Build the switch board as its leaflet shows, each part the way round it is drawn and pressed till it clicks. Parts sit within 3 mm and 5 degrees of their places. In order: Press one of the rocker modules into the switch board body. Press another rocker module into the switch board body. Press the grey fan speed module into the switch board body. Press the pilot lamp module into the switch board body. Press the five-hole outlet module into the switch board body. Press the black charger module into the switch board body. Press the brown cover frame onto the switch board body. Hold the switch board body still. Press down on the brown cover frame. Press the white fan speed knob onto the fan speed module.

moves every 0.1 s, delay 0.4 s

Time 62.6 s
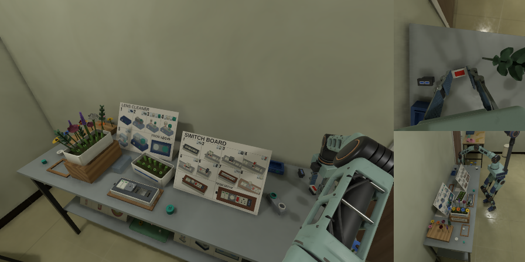C535 R645677385514599501506500400044e593568319

R455475480500504501500
R454477479499504501500e478460484
R453478478499504501500e477464483
R454480478499503501500
R453481478499503501500
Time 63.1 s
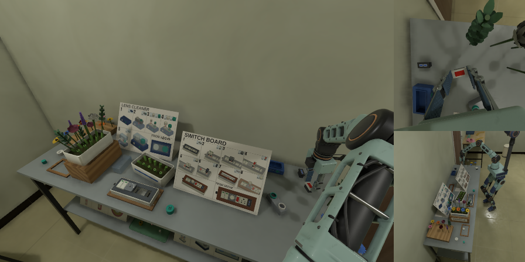C535 R630663379515599502502501400044e586548313

R452482479499504501500
R450483480499504501500
R449485482499503501500
R449488484499503501500
R447491487499504501500
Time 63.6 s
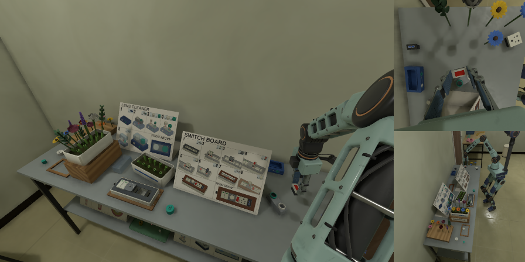C535 R604651367515599501495501400044e571527304

R445494490499504501500
R444497494499504501500
R444500497499503501500
R443502501500503501500
R444503503500504501500
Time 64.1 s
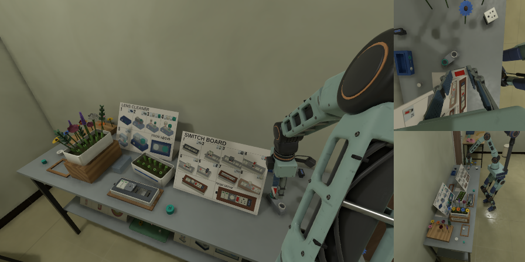C535 R576644358515599499488501401044e554515296

R444504505500504501500
R445506507500503501500
R445507508500503501500
R445507509500503501500
R446507510500503501500
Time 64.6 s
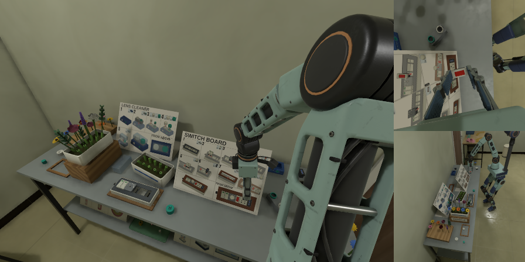C535 R546645358515599498481501402044e543512297

R445507511500504501500
R446507511500504501500
R445508512500503501500
R447508512501503501500
R447508512501503501500e478518521
